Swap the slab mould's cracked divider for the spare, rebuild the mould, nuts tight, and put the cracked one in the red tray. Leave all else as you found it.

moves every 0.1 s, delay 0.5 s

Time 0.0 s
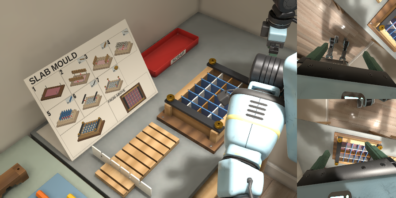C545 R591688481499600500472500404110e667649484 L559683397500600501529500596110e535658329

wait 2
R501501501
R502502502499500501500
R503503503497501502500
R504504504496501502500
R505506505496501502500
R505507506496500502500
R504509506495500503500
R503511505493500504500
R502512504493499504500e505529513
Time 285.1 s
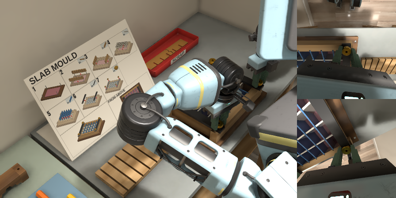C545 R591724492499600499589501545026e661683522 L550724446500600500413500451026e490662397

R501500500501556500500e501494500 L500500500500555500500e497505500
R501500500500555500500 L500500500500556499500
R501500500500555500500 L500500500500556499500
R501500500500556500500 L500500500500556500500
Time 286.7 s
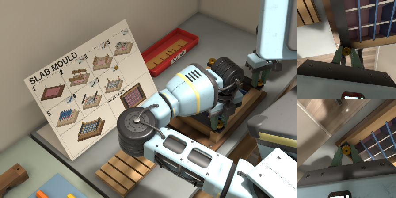C545 R591724492499600499408499461026e663678522 L550724445500600500590500543026e488676399

R500500500500512500500 L501500500500512500500
hold
hold
R500500500500500500510 L500500500500500500510
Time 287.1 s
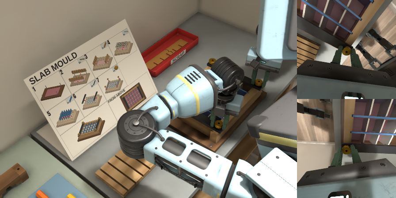C545 R591724492499600499414499551026e663676522 L550724445500600501588501453026e488679399

R500500500500500500507 L500500500500500500507
hold
hold
R500500500500496500500 L500500500500496500500
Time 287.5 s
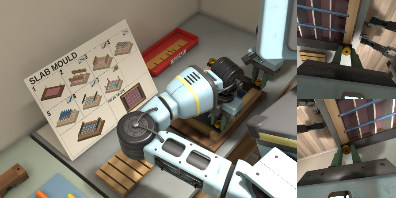C545 R591724492499600499432500573026e663676522 L550724445500600501571501430026e488680399

R500500500500478500500 L500500500500477500500e500494499
R500500500500458500500 L500500500500457500500
R500500500500447500500 L500500500500447500500
R500500500500445500500e499501500 L500501500500445499500e500496499
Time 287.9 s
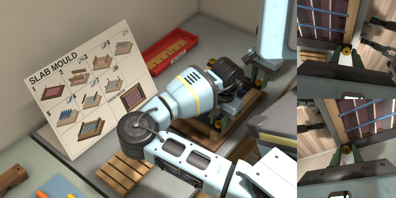C545 R591724492499600499432500573033e663676522 L550724445500600501571501429033e488680399

R500500500500444500500 L500500500500445499500
R500500500500444500500 L500499500500444500500
R500500500500444500500 L500499500500444500500e501491499
R500500500500445499500 L500500500500445500500
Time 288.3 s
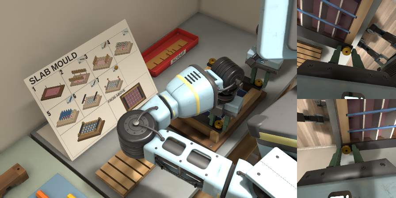C545 R591724492499600499412499548033e663677522 L550724445500600501590501456033e488678399

R500500500500444499500 L500500500500444500500
R500500500500444500500e500501500 L500501500500444500500e500494499
R500500500500444500500 L500500500500444500500
R500500500500445500500 L500499500500445500500
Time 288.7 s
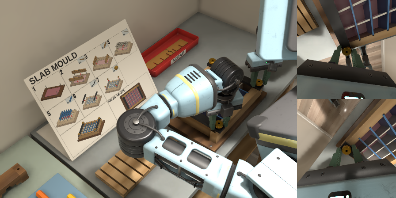C545 R591724492499600499405499467033e663678522 L550724445500600501593500536033e488676399

R500500500500445500500 L500500500500445500500e501491499
R500500500500445500500 L500500500500445500500
R500500500500445500500 L500500500500444500500
R500500500500444500500e499501500 L500500500500444500500e501491499
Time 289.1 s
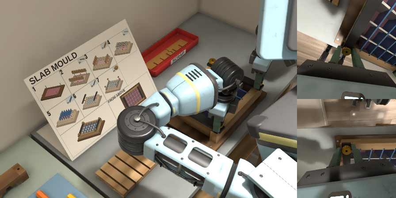C545 R591724492499600499460499408033e662680522 L550724445500600501536499593033e488673398

R500500500500444500500 L500500500500444500500
R500500500500444500500 L500500500500444500500
R500500500500444499500 L500500500500445500500e502491499
R500500500500445500500e500501500 L500500500500445500500
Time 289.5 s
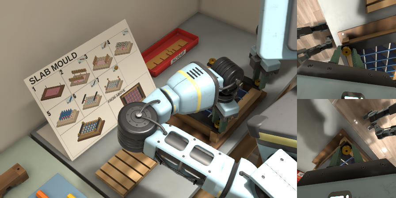C545 R591724492499600500540500408033e662681522 L550724445500600501456499590033e489670398

R500500500500445500500 L500500500500445500500
R501500500500444500500 L500500500500444500500
R500500500500444500500e499502500 L500500500500444500500e503489499
R500500500500445500500 L500500500500445500500
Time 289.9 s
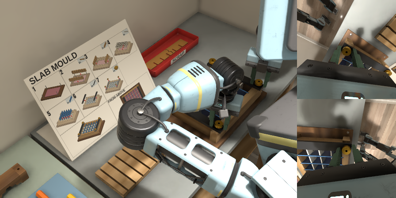C545 R591724492499600499591501459033e662683522 L550724445500600501407500537033e489666397

R500500500500445500500 L500499500500445500500
R500500500500444500500e499502500 L500500500500444500500e504488499
R500500500500444500500 L500500500499444500500
R500500500500449500500 L500500500500449500500
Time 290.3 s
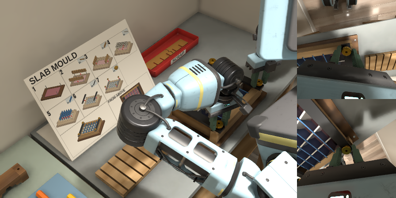C545 R591724492499600499592501539033e661684522 L550724445500600501410500457033e490663396

R500501500500469500500 L500500500500469500500
R500500500500488500500 L500500500500488500500
hold
hold
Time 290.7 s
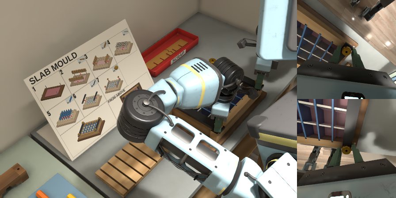C545 R591724492499600500523501597033e661685522 L550724445500600501481501402033e491658396

R500500500500501500467 L500500500500501500467
hold
hold
L500500500
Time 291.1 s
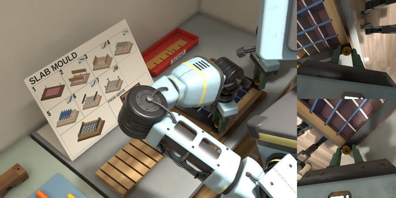C545 R591724492499600500475500597033e661686522 L550724445500600501529501404033e492655395

R500500500500504500500 L500500500500504500500
R500500500500522500500e501496500 L500500500500523500500
R500500500500542500500 L500500500500543500500
R500500500500553500500 L500500500500553500500e497509501
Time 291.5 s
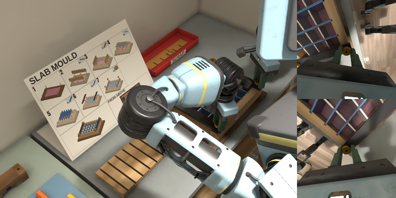C545 R591724492499600500475500597027e661686522 L550724445500600501529501404026e492655396

R500500500500556500500 L500500500500555500500
R500500500500556500500e501496500 L500500500500556500500
R500500500500555500500 L500500500500556500500
R500500500500556500500 L500500500500556500500
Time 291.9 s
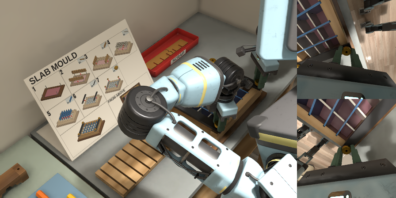C545 R591724492499600500481500598026e661685522 L550724445500600501523501403026e492656396

R500500500500556500500e501496500 L500500500500556500500e498509501
R500500501500556500500 L500500500500556500500
R500500501500556500500 L500500500500555500500
R500500501501556500500 L500500500500555500500e498506500
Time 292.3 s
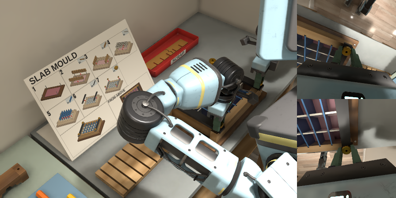C545 R591724492499600500563501577026e661684522 L550724445500600501440500420026e490660396

R500500501501555500500 L500500500500556500500
R500500501501555500500e501495500 L500500500500556500500
R501500501500556500500 L500500500500555500500
R501500501500557500500 L500500500500556500500
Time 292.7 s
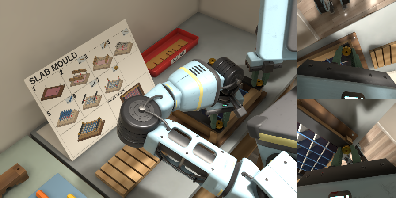C545 R591724491499600499600501505026e661683522 L550724445500600501400500492026e489665397

R501500500501556500500e501496500 L500500500500556500500e499507500
R501500500501555500500 L500500500500555500500
R501500500501555500500 L500500500500556500500
R501500500500556500500e502495500 L500500500500556500500e500506500
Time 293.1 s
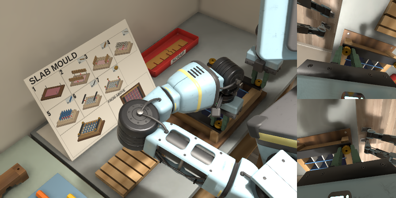C545 R591724492499600499572500430026e661682522 L550724445500600501426499567026e489668397

R501500500500556500500 L500500500500556500500
R501500500500556500500 L500500500500555500500
R501500500500555500500 L500500500500555500500
R501500500500555500500e500495500 L500500500500556500500e501505501
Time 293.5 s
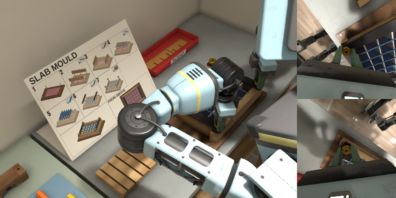C545 R591724492499600499497499400026e662680522 L550724445500600501499499600026e488672398

R501500500500556500500 L500500500500556500500
R501500500500556500500 L500500500500556500500
R500500500500555500500 L500500500500556500500e500506501
R500500500500555500500e499494499 L500500500500556500500
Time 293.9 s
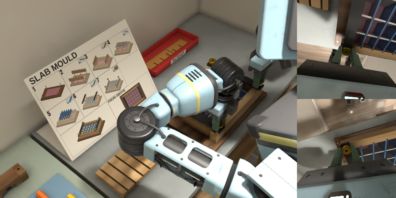C545 R591724492499600499423498436026e662679522 L550724445500600501574499568026e488675398

R500500500500551500500 L500500500500552500500
R500500500500532500500 L500500500500532500500
hold
L500500500500502500500
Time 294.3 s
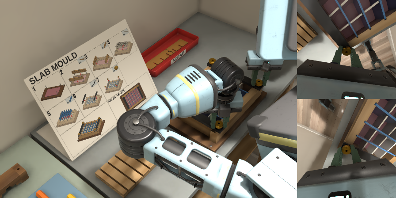C545 R591724492499600499401499512026e663678522 L550724445500600501600500492026e488678399

hold
hold
R500500500500500500510 L500500500500500500510
R500500500500500500507 L500500500500500500507
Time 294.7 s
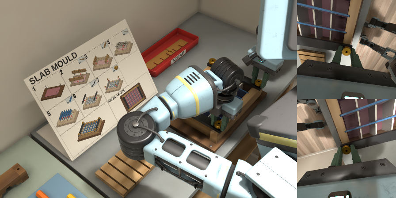C545 R591724492499600499431500572026e663676522 L550724445500600501571500430026e488680399

hold
hold
R500500500500497500500 L500500500500496500500
R500500500500478500500 L500500500500477500500
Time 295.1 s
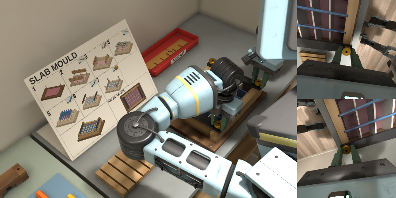C545 R591724492499600499432500573026e663676522 L550724445500600501570500429026e488680399

R500500500500457500500 L500500500500457500500e500493499
R500500500500447499500 L500500500500447500500
R500500500500445499500e500501501 L500500500500445500500
R500500500500444500500 L500500500500444500500
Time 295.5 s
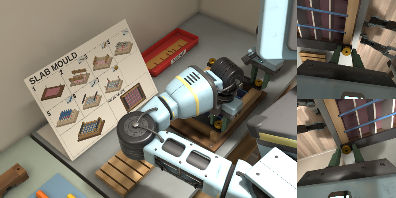C545 R591724492499600499432500573036e663676522 L550724445500600501570500429033e488680399

R500500500500445500500 L500500500500444500500e500494499
R500500500500444500500 L500500500500444500500
R500500500500444500500 L500500500500444500500e499493498
R500500500500444500500e499504500 L500500500500444500500
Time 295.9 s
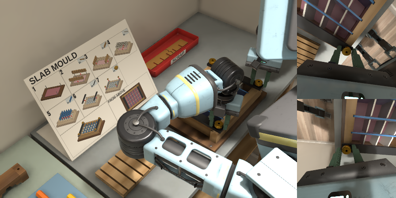C545 R591724492499600499404499529033e662677522 L550724446500600501597500474033e488678399

R500500500500444500500 L500499500500444500500
R500500500500445500500 L500499500500444500500
R500501500500444499500e498501500 L500501500500444499500
R500500500500444500500 L500500500500445500500
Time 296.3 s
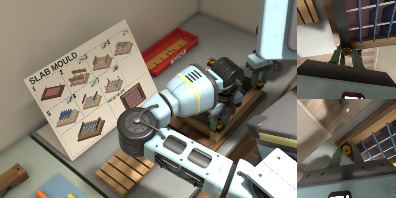C545 R591724492499600500414499449033e662678522 L550724445500600501584500554033e488676399

R500500500500445500500 L500500500500445500500e501489498
R500500500500445500500 L500500500500444500500
R500499500500444500500 L500499500500444500500
R500500500500444499500e498500500 L500500500500445500500
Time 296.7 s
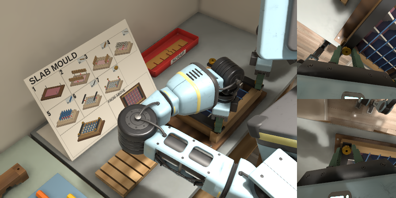C545 R591724492499600500470499405033e662681522 L550724445500600500527500596033e489672398

R500500500500445500500 L500500500500445500500
R500500500500445500500 L500500500500444500500
R501501500500444500500 L500500500500444500500e502488498
R500500500500444500500 L500500500500444500500
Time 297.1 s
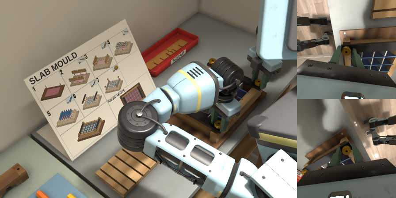C545 R591724492499600499558500419033e662682522 L550724446500600501438500579033e489669397

R500500500500445500500e500500500 L500500500500445500500
R500500500500444500500 L500500500499444500500
R500500500500444500500 L500500500499444500500
R500500500500444500500 L500500500500444500500e504488499
